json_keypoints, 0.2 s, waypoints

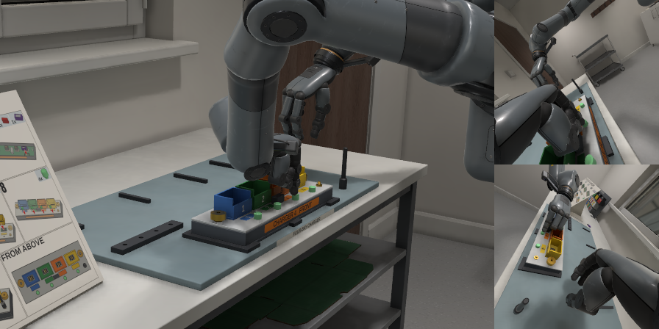R 512 -178 121, 0 1 -100, 47 88 1, 26, tips 17 26 123, 25 68 125, 6 68 124, -13 40 67. L 444 31 67, -5 -35 -93, -5 94 -35, 0, tips 24 -44 80, 23 -47 124, 6 -44 75, -13 -40 67. Base. Camera -139 1297 476, 45 -85 -26, -88 -48 4
{"right": {"points": [511.8, -179.4, 240.9, 501.0, -198.4, 120.8, 522.5, -158.0, 121.1], "thumb": [16.8, 25.7, 123.3], "index": [25.4, 67.8, 124.6], "middle": [5.6, 68.0, 124.5], "ring": [-13.1, 40.0, 66.8]}, "left": {"points": [450.4, 73.6, 179.4, 443.5, 40.5, 63.8, 444.4, 21.8, 70.9], "thumb": [24.0, -44.0, 80.4], "index": [23.5, -46.9, 123.7], "middle": [5.6, -44.1, 75.1], "ring": [-13.1, -39.9, 67.2]}, "base": [0.0, 0.0, 0.000]}

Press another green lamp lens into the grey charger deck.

{"right": {"points": [512.8, -179.4, 240.0, 501.8, -198.6, 119.9, 523.4, -157.9, 120.2], "thumb": [16.9, 25.5, 123.3], "index": [25.3, 68.0, 124.6], "middle": [5.6, 68.5, 124.4], "ring": [-13.1, 40.1, 66.4]}, "left": {"points": [450.6, 73.2, 169.5, 443.6, 40.6, 53.8, 444.5, 21.9, 60.7], "thumb": [24.0, -44.3, 80.0], "index": [23.5, -46.1, 123.8], "middle": [5.6, -44.1, 75.0], "ring": [-13.3, -39.6, 67.6]}, "base": [0.0, 0.0, -0.001]}
